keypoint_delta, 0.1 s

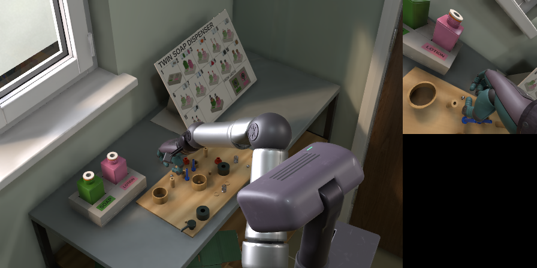R -108 1317 1296, 0 100 0, -72 0 69, 8, tips 18 30 105, 19 62 105, 6 43 73, -10 40 65, -21 39 59. Base. Camera 1354, -1 67 74, 100 1 0

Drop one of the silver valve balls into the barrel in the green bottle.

R501507500496500506507500495t501513495i502488495m500500498r500501498l500501498 B500500500
